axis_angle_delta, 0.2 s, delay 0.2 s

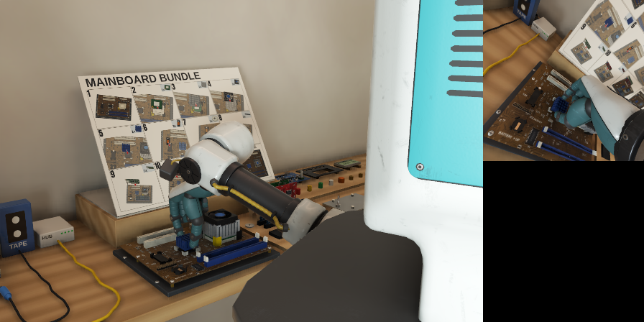R 519 -309 44, 1 -1 -100, 94 -34 1, 14, tips 15 26 124, 15 66 125, 7 45 62, -10 43 56, -22 41 51. Base. Camera -36 406 432, 50 -82 -26, -85 -52 1

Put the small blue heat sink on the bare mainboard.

position: 0.0 0.0 -0.4; gripper: 0.1; thumb: 0.2 1.5 -0.4; index: 0.2 -1.4 -0.4; middle: 0.0 0.0 0.0; ring: 0.0 0.0 0.0; little: 0.1 -0.1 0.1
base: 0.0 0.0 0.0
